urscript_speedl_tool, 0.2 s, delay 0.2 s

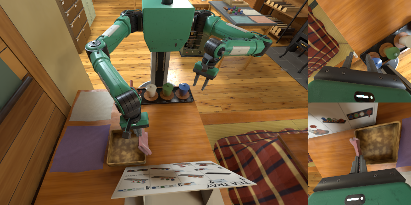R -56 578 304, 13 99 -5, -99 12 -9, 3. L 258 516 564, -10 99 -13, -76 0 64, 40. Base. Camera 725, 2 76 65, 100 -2 0

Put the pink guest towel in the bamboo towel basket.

speedl(in_tool([-0.001, 0.055, 0.033, 0.19, -0.04, 0.05]), a=5) # right
rq_move(255) # right
speedl(in_tool([0.000, 0.000, 0.000, 0.00, 0.00, 0.00]), a=5) # left
rq_move(161) # left
set_base([0.000, 0.000, 0.00])
